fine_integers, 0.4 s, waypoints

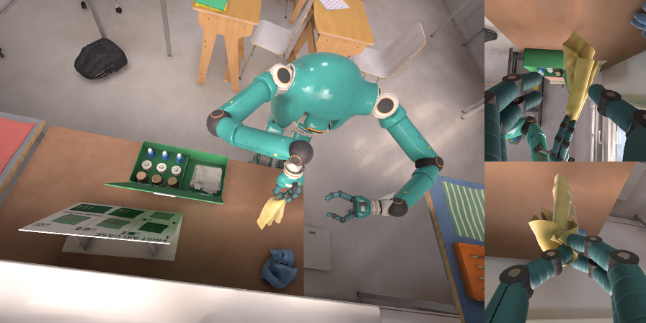R 534 -155 289, 24 15 -96, -28 96 8, 0, tips 0 -1 145, 12 10 148, -12 12 144. L 508 77 200, 1 -87 -49, 100 1 0, 49, tips 0 34 146, 12 -33 147, -12 -33 147. Base. Camera 799 -416 1028, -45 11 -89, -12 98 18
53392,-15485,28853,-3985,28459,1701,0,0,-70,14451,1151,992,14773,-1151,1243,14445,50760,7704,20000,15653,15801,-9194,4942,0,3359,14579,1152,-3308,14656,-1151,-3280,14661,0,0,0

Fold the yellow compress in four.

50704,-13526,33209,-4737,27732,2477,0,0,1184,13673,1151,-495,14074,-1151,776,14260,50310,8400,20103,15219,15360,-9589,4960,0,3368,14576,1151,-3317,14649,-1152,-3281,14655,-3,2,0
